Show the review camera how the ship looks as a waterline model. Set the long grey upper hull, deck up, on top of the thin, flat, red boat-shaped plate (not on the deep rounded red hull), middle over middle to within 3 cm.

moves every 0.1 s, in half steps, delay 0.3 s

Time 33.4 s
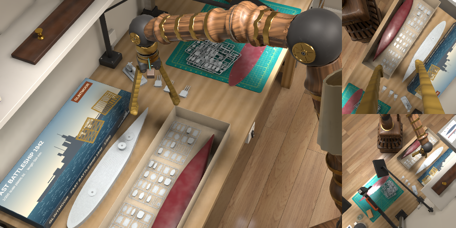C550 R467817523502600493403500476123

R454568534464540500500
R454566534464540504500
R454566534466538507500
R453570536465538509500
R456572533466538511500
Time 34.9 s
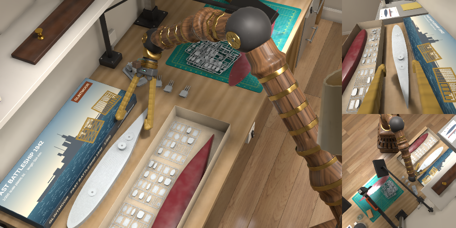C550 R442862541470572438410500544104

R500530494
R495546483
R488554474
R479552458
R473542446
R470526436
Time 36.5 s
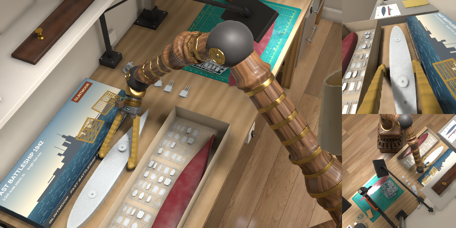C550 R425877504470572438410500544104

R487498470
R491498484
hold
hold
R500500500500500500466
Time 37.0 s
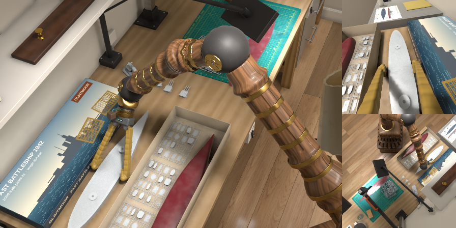C550 R420877494470572438410500544104

R500500500
hold
hold
hold
hold
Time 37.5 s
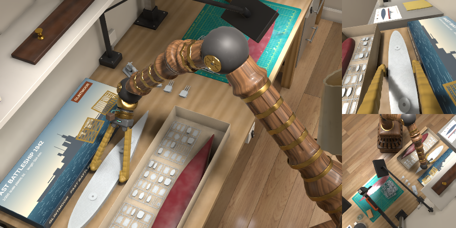C550 R419877493470572438410500544104

hold
hold
hold
hold
R500484500
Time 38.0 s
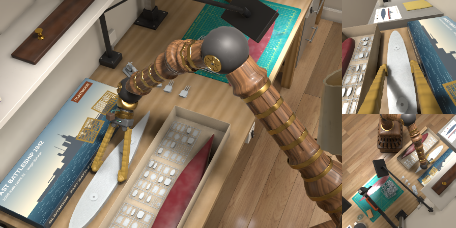C550 R419877493470572438410500544090

R500466500
R500444500
R500428500
R502420501
R502420501
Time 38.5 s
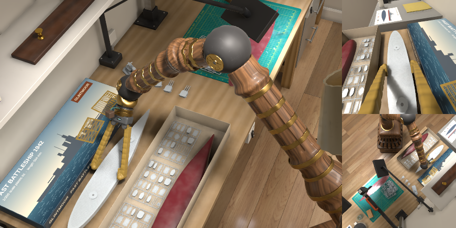C550 R419873493470572438410500544090

R501436498
R500454500
R500478500
hold
hold
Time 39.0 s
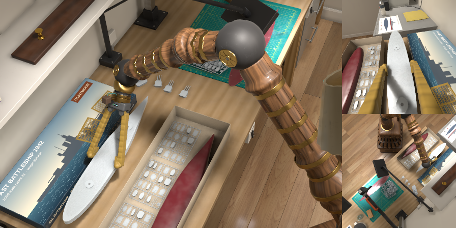C550 R419854493470572438410500544090

hold
R518498504500504500500
R540498508500508500500
R564496512500514500500
R584498515501516498500
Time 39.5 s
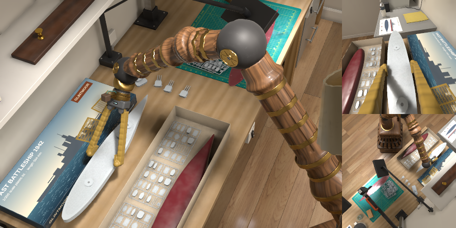C550 R420852493470572438410500544090

R605498521501520498500
R618498521501524498500
R625496526501524498500
R626498528501524496500
R626498528501522496500
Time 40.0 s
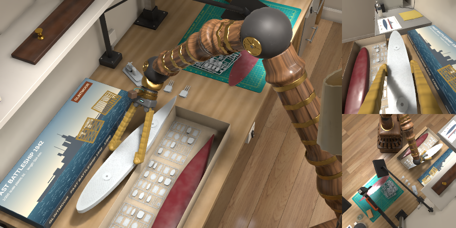C550 R441852498459571443419499558090

R625498530501522496500
R622498533501522496500
R623500536499522496500
R622498539499522496500
R620498543501520496500
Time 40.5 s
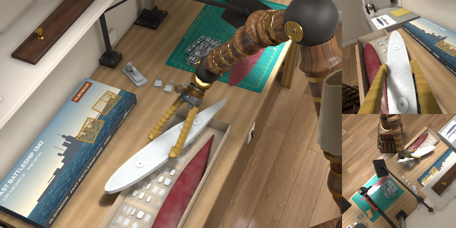C550 R475852505447571454434499576090

R619500547501518496500
R618500551501518496500
R616500554501516496500
R615500558501514496500
R613502564501512498500
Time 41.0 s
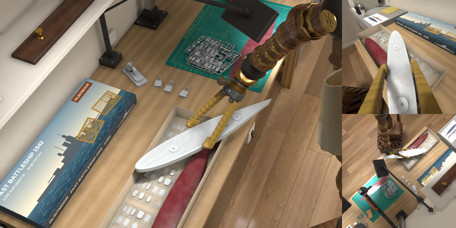C550 R511852518438571467453500588090

R608502571500512500500
R604504578500508500500
R600504583500506500500
R593504591502502501500
R586502599502498501500
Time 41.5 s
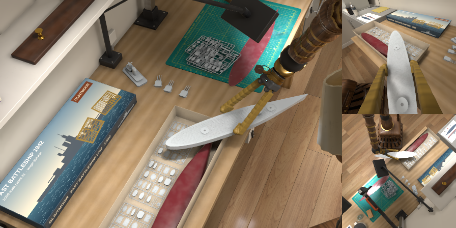C550 R538852534434570474463499593090

R576502608500494500500
R566502613501492498500
R556504618501488498500
R547504623503484499500
R540506627501480498500
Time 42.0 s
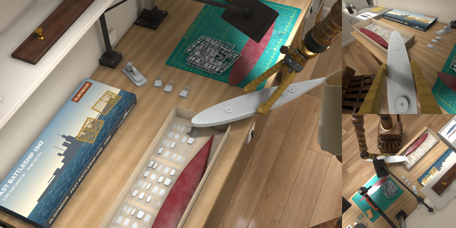C550 R561853559433569473462499592090

R531508628501478498500
R524512628501476498500
R520514628501476498500
R516516627503474499500
R514520622503474499500
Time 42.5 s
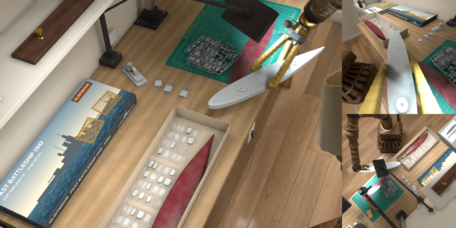C550 R573855595441570460444500583090

R511522610503476499500
R509520593502480501500
R505516568502486501500
R503512546502490501500
R500504523
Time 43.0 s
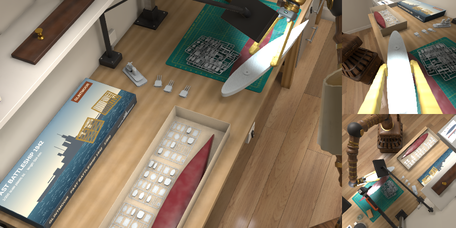C550 R577860625453572448426500567090

R499500508
hold
hold
R501502515500496500500
R504508531500492500500
R504514548497488501500
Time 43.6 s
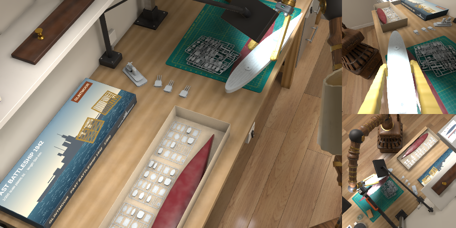C550 R577861631455572447423500564090

R505518563499486502500
R504526572500482500500
R501528575500482500500
R495532566500484500500
R495534556500488500500
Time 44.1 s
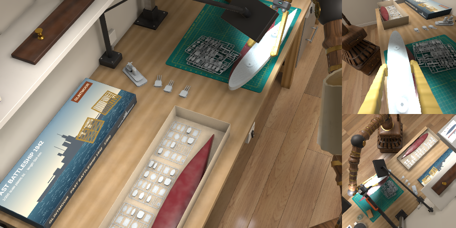C550 R578864641460572443418500557090

R495530538500492500500
R494524523
R491520514502498501500
R493514508
R495508502
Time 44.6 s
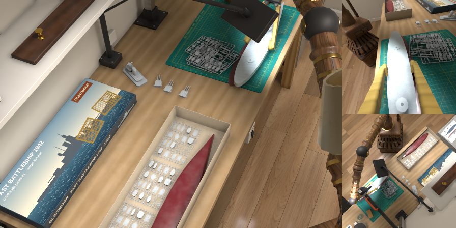C550 R577872657469572438411501546090

hold
R500500500
hold
R500500500500500500520
hold
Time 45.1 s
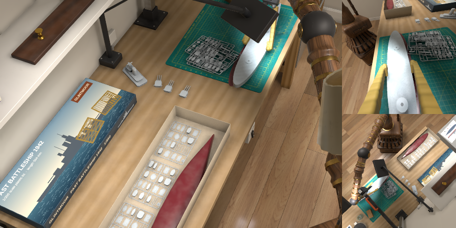C550 R576876659469572438411500545090

hold
hold
hold
hold
hold
hold
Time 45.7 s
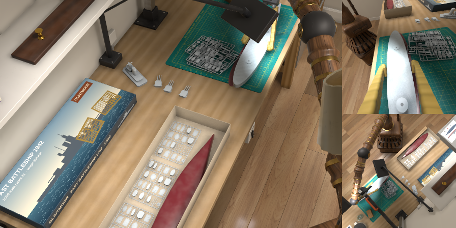C550 R576876659469572438411500545103

R500498500
R501488498
R503474499
R505466498
R511464493500502500530
R525458483
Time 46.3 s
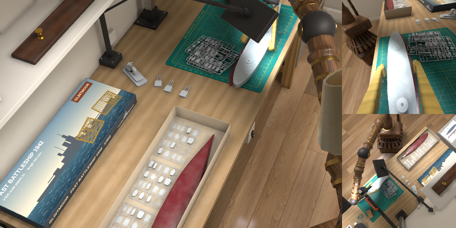C550 R576874659469572438411500545110

R543454475502502501500
R563458467
R580464461500502500500
R588476457498500499500
R592484457498498499500
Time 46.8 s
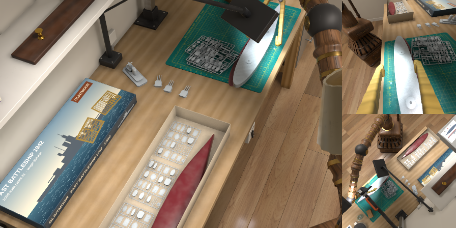C550 R583864655468573439411499546120

R592490457
R591492458
R581496463499496497500
R571496468
R551498476
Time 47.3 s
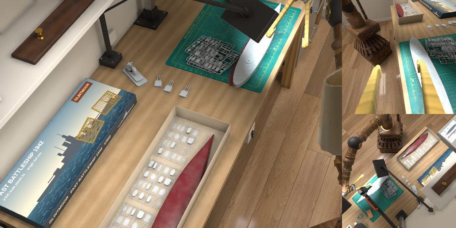C550 R609859642467572439412499547140

R538498484
R517500493
R505500498
hold
hold
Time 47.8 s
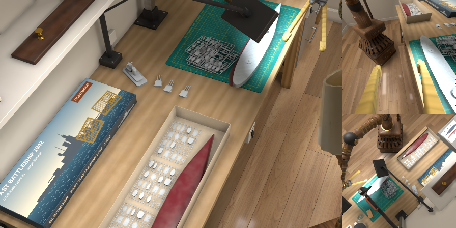C550 R622858637468572438411500545140

hold
hold
hold
hold
hold
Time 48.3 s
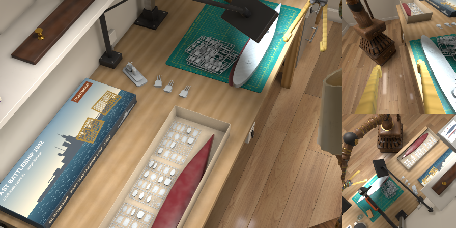C550 R622859637469572438411500545140

hold
hold
hold
hold
hold
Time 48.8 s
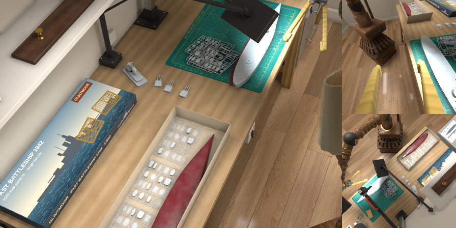C550 R622859637469572438411500545140

done
